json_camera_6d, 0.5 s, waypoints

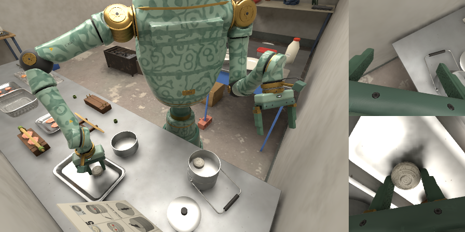R -339 234 781, 3 75 66, -91 29 -28, 46. L 341 40 596, 16 98 12, -97 18 -15, 110. Base. Camera 699, -2 -75 -66
{"right": {"position": [-0.339, 0.234, 0.781], "rotation": [0.404, 0.599, -0.692, -0.914, 0.289, -0.283], "gripper": 0.046}, "left": {"position": [0.341, 0.040, 0.596], "rotation": [0.170, 0.097, -0.981, -0.973, 0.175, -0.151], "gripper": 0.110}, "base": [0.000, 0.000, 0.000]}

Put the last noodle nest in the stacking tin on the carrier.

{"right": {"position": [-0.340, 0.223, 0.770], "rotation": [0.403, 0.599, -0.692, -0.915, 0.288, -0.284], "gripper": 0.041}, "left": {"position": [0.341, 0.040, 0.595], "rotation": [0.170, 0.097, -0.981, -0.973, 0.175, -0.151], "gripper": 0.110}, "base": [0.000, 0.000, 0.000]}
